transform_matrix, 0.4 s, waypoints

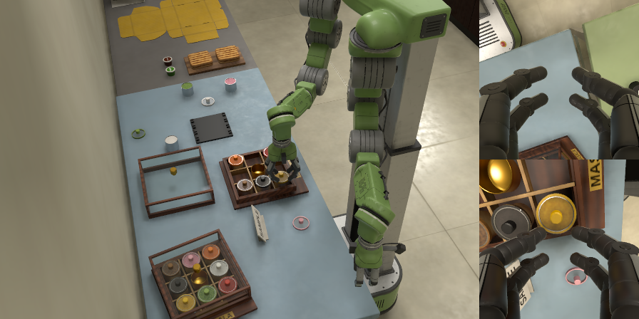R 298 78 99, -1 0 -100, -98 18 1, 28, tips 18 -22 146, 18 22 147, -18 21 146, -18 -21 147. L 219 559 157, 0 0 -100, 35 94 0, 28, tips 19 22 147, 18 -22 147, -18 -21 147, -18 21 147. Base. Camera 664 1275 1408, -13 -70 -70, -97 24 -7
right matrix: -0.177 -0.984 -0.013 0.298 -0.984 0.177 0.003 0.078 0.000 0.014 -1.000 0.099; gripper: 0.028; thumb: 0.018 -0.022 0.146; index: 0.018 0.022 0.147; middle: -0.018 0.021 0.146; ring: -0.018 -0.021 0.147
left matrix: -0.938 0.345 0.003 0.219 0.345 0.938 -0.004 0.559 -0.004 -0.002 -1.000 0.157; gripper: 0.028; thumb: 0.019 0.022 0.147; index: 0.018 -0.022 0.147; middle: -0.018 -0.021 0.147; ring: -0.018 0.021 0.147
base: 0.000 0.000 0.000

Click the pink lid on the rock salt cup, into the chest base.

right matrix: -0.177 -0.984 -0.006 0.288 -0.984 0.177 -0.001 0.222 0.002 0.006 -1.000 0.088; index: 0.018 0.021 0.146; middle: -0.018 0.021 0.147
left matrix: -0.938 0.345 0.004 0.220 0.345 0.938 -0.004 0.560 -0.005 -0.002 -1.000 0.157; gripper: 0.027; middle: -0.018 -0.022 0.147; ring: -0.018 0.022 0.147
